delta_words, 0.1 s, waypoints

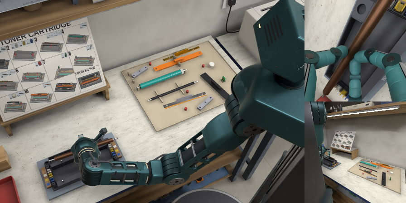R -222 1153 616, -17 87 46, 33 49 -81, 8, tips 0 -22 152, 6 4 147, -6 4 147. Base. Camera 1252, 2 80 60, 100 -3 0

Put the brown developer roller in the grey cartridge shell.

R left 20 down 32 near 10 tipaway 1 ccw 5 tipleft 1 open 10t500532480i475486478m524486478 B500500500
